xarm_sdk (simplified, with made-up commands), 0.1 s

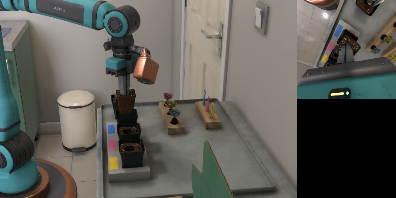R 494 -291 160, 0 0 -100, 74 67 0, 3. Camera 395 -1440 651, 14 90 -41, 99 -15 -1
arm.set_servo_cartesian([493.5, -291.5, 159.6, -179.8, -0.2, 132.4])
arm.set_gripper_position(20)

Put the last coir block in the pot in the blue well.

arm.set_servo_cartesian([493.4, -292.1, 139.9, -180.1, 0.1, 131.9])
arm.set_gripper_position(62)
